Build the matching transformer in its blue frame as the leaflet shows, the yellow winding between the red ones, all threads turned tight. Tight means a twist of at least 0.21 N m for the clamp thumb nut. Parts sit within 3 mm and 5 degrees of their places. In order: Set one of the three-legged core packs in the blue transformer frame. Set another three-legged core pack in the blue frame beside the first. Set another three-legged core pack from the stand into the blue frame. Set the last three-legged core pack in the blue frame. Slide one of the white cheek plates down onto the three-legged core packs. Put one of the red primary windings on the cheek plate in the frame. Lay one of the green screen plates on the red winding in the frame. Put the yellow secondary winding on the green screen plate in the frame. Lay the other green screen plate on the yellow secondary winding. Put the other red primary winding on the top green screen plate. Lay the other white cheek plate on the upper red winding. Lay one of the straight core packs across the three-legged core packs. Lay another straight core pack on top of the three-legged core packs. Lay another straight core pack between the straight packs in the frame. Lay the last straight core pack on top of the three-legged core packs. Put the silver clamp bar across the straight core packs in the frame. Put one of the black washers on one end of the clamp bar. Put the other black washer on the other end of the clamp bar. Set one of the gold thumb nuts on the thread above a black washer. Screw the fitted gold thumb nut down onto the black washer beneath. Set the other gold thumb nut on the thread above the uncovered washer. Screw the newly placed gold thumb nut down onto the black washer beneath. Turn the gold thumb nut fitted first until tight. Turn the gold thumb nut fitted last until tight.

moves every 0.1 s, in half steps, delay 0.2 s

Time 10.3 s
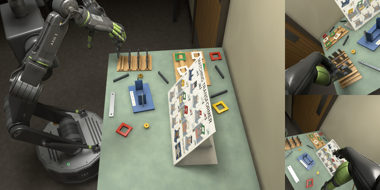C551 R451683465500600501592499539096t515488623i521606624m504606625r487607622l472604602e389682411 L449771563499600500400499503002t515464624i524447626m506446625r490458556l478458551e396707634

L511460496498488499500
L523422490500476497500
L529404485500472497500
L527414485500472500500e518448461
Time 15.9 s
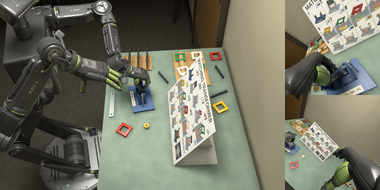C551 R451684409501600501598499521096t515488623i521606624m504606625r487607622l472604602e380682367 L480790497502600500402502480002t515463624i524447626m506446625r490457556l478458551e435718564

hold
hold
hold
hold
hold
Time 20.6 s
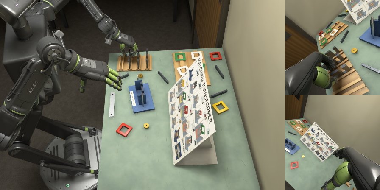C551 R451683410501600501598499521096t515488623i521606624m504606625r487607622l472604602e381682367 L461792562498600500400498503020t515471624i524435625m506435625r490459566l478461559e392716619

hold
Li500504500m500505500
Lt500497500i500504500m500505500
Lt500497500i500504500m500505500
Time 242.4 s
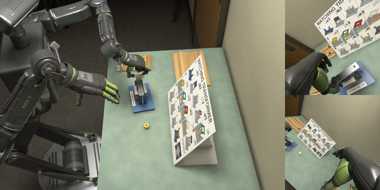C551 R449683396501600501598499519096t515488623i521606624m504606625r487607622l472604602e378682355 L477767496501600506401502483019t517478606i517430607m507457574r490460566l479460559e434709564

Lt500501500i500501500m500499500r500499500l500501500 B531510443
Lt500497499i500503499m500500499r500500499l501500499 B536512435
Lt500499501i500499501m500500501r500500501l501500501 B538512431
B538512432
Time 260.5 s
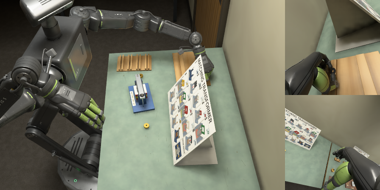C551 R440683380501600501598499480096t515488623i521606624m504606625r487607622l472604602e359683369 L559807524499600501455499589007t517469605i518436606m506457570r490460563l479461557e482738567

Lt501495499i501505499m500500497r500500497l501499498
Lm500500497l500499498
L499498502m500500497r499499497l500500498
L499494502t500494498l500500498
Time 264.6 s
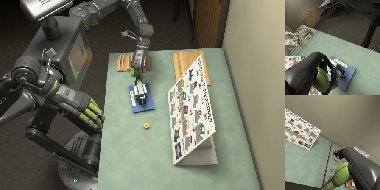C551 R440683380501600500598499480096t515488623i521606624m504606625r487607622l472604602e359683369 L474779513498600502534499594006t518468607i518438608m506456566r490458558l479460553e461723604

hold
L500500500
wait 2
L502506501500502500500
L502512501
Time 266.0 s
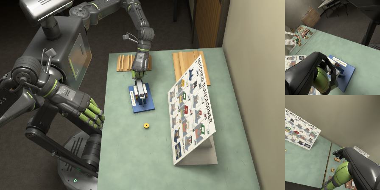C551 R440683380501600501598499480096t515488623i521606624m504606625r487607622l472604602e359683369 L474784512498600502535499594006t518468607i518438608m506456566r490458558l479460553e462725603

hold
Lt500498499i500502499
Lt500501500i500501500
L499490502t500502500i500498500e502488501
L499478502t500505501i500495500
L500460500t499506500i499494500m500500502r500500502l500500502
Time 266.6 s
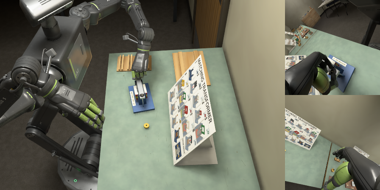C551 R440683380501600501598499480096t515488623i521606624m504606625r487607622l472604602e359683369 L474784513498600502535499594007t517469607i518438608m506456566r490458558l479460553e462725603

L499450502m500500505r500501504l500502503
L499464502t500502499m500500506r500501505
Lm500500505r500501504l501501503
Lm500500503r500501503
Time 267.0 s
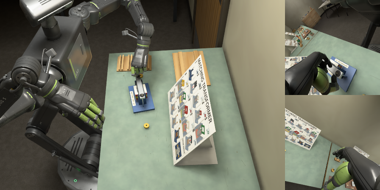C551 R440683380501600501598499480096t515488623i521606624m504606625r487607622l472604602e359683369 L474776513499600502535499594015t517475607i517432608m506456571r490459562l479461556e462721604

Lm500500502r500500502
Ll500500502
Lt500502504i500496506m500500505
Lt501512514i500485515m499498521
Lt502525517i504472516m498478542
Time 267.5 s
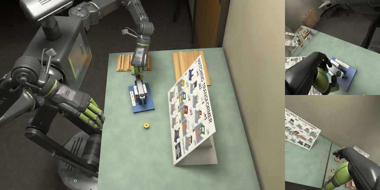C551 R440683380501600501598499480096t515488623i521606624m504606625r487607622l472604602e359683369 L474776513498600502535499594015t517475606i517432608m506456574r490459565l479461558e462722603

Lt501531513i504472510m500445545r500501501
Lt500526504i505480502m501446529
Lt497514499i504491499m502459509
Lt497506498i503496499m501482500
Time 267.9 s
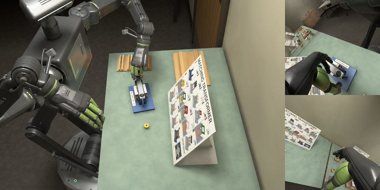C551 R440683380501600501598499480096t515488623i521606624m504606625r487607622l472604602e359683369 L474776513498600502535499594076t519503625i520400626m505423623r490460566l479461559e462722603

Lt497502499
hold
Lm500499500
hold
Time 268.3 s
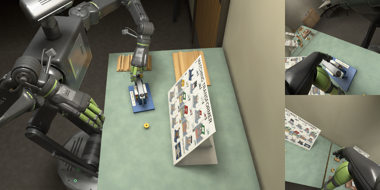C551 R440683380501600501598499480096t515488623i521606624m504606625r487607622l472604602e359683369 L474776512498600502535499594096t515512623i524394624m506394625r490460566l479461559e462722603

hold
L500476526500510500500t500488502i500506501m500507500
L503458552500518500500t500483502i500512501m500512500
L505466572498526499500t500484501i500514501m500511500
L503492578498530499500t500489500i500512500m500512500
L504524571500532500500t500489500i500511500m500512500
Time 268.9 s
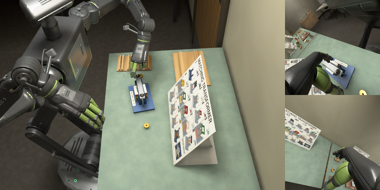C551 R440683380501600501598499480096t515488623i521606624m504606625r487607622l472604602e359683369 L475770519499600502543499590081t515499625i523404626m506403625r490460566l479461559e457719608

L505550559500532500500t500486500i500511500m500512500
L504568541500532500500t500493500i500511500m500512500
L502576524500532500500t500497500i500510500m500511500
L500582510500528500500t500498500i500505500m500505500e522524481
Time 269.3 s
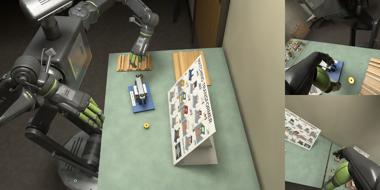C551 R440683380501600500598499480096t515488623i521606624m504606625r487607622l472604602e359683369 L476777533499600500563500578052t515485625i523418626m506417626r490460566l479461559e453721610

L499578504500522500500i500503500m500504500e523522480
L500548503500514500500t500497500
L499516502t500497499i500503499m500503499r500500499
Lt500499500i500501500m500501500r499500500
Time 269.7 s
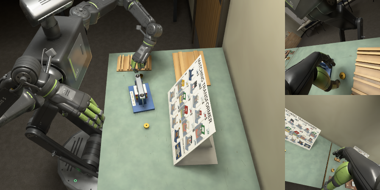C551 R440683380501600500598499480096t515488623i521606624m504606625r487607622l472604602e359683369 L476794536499600500576501564042t515482625i523425626m506425626r490460566l479461559e457726607

L499498502
L499502502m500499500
L500524500
L498544499
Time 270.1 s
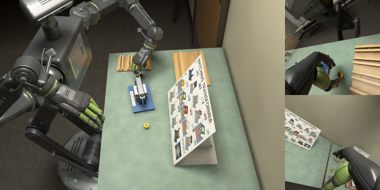C551 R440683380501600500598499480096t515488623i521606624m504606625r487607622l472604602e359683369 L476794536499600500577501564039t515481625i523426626m506427625r490460566l479461559e457726607

L497546500
L499536502
L500524500
L499516502
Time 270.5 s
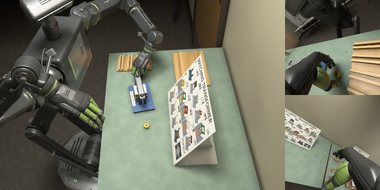C551 R440683380501600500598499480096t515488623i521606624m504606625r487607622l472604602e359683369 L476803536499600500577501564040t515481625i523426626m506426625r490460566l479461559e458730605

hold
hold
Lt500493500i500507500m500506500
Lt500487500i500513500m500512500
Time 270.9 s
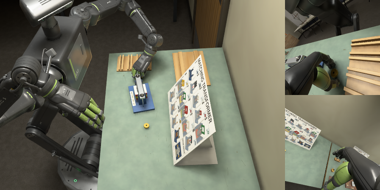C551 R440683380501600500598499480096t515488623i521606624m504606625r487607622l472604602e359683369 L476806536499600500577501564040t515481625i523426626m506426625r490460566l479461559e458731605

Lt500487500
Lt500496499i500502499m500501500
Lt501493498i499502499m500500499r500499498l500499499
Lt501489496i499504498m500503498r501500497l501500497
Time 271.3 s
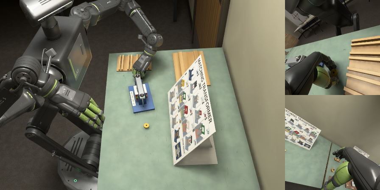C551 R440683380501600500598499480096t515488623i521606624m504606625r487607622l472604602e359683369 L476806536499600500577501564022t515472625i524436626m506435626r490460566l479461559e458730605

Li499506498m500505498
L498494499i499508498m500506498r500500497l501499497
L498488499r500500497l501500497
L499480502t501490498
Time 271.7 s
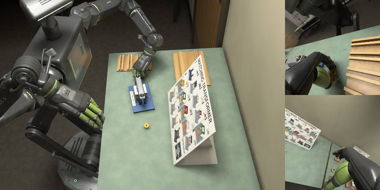C551 R440683380501600500598499480096t515488623i521606624m504606625r487607622l472604602e359683369 L476806536499600500577501564021t515470624i523435625m506434625r491460563l479461557e458730605

L499472502i499506499r500500497l500500498
L499460502
L499454502
L500468500m500504499r500499497l500499498
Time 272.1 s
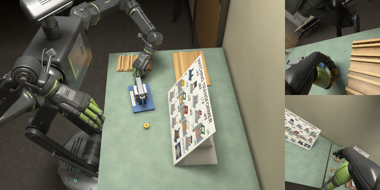C551 R440683380501600500598499480096t515488623i521606624m504606625r487607622l472604602e359683369 L475801536499600500577501564021t515471624i523436626m506435625r491460560l479461554e457728606

L500488500
hold
L499498502
L498492499500498500500r499499499l500499499
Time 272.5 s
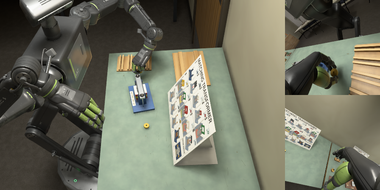C551 R440683380501600500598499480096t515488623i521606624m504606625r487607622l472604602e359683369 L476796536499600500577501564021t515471624i523436626m506435625r491459557l479460552e457727606

L500460490500494500500
L501426478502488501500e503476502
L503410467500482503500r500498499e510470497
L503414457502478504500e516474492
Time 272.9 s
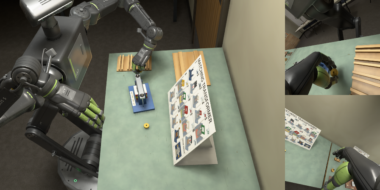C551 R440683380501600500598499480096t515488623i521606624m504606625r487607622l472604602e359683369 L476790534499600500575501566021t515471624i523436626m506435625r490458556l478459551e457725607

L503424444502478504500
L503434434500478503500
L504452422500478503500
L506468414500478503500
